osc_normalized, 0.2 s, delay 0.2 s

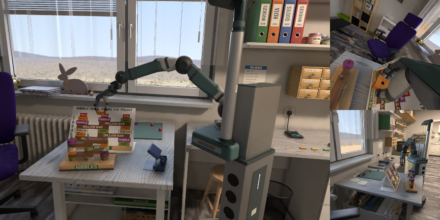R 578 506 1035, -9 15 -99, 87 49 -1, 33, tips 15 21 124, 24 68 125, 6 69 125. Base. Camera -596 957 1341, 76 -60 -23, -61 -79 4

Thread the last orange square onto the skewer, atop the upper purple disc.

[-0.041, 0.244, -0.114, 0.012, 0.006, 0.072, 0.62, 0.000, 0.000, 0.000, 0.000, 0.000, 0.000, 0.000, 0.000, 0.000, 0.000, 0.000, 0.000]
